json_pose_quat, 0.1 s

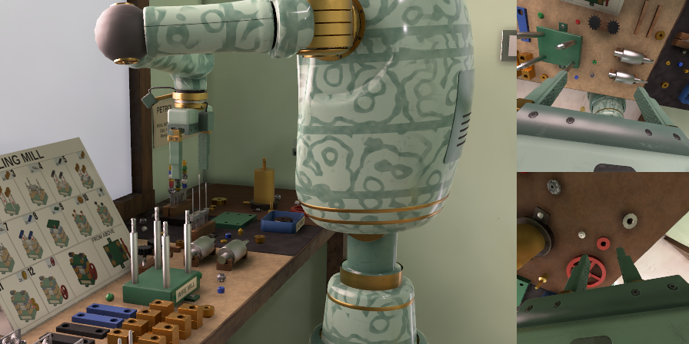R 300 -552 74, -1 0 -100, -64 -77 1, 44. L 346 118 220, 1 1 -100, 2 -100 -1, 110. Base. Camera -319 1424 491, 36 -91 -19, -93 -37 1
{"right": {"position": [0.300, -0.552, 0.074], "rotation": [0.002, 0.940, -0.341, -0.006], "gripper": 0.044}, "left": {"position": [0.346, 0.118, 0.220], "rotation": [0.004, -1.000, -0.009, -0.004], "gripper": 0.110}, "base": [0.000, 0.000, 0.000]}

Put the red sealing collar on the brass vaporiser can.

{"right": {"position": [0.299, -0.552, 0.042], "rotation": [0.003, 0.940, -0.342, -0.004]}}
